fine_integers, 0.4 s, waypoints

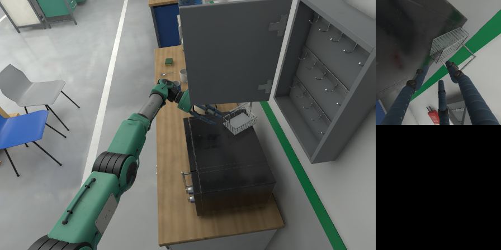R 593 838 1241, 81 -42 -41, 47 88 1, 56. Camera 437 89 2034, 1 68 -74, 99 -11 -9
59263,83769,124072,4906,19490,-3033,5553

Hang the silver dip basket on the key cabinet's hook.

59981,84676,123760,5131,19457,-3194,5557
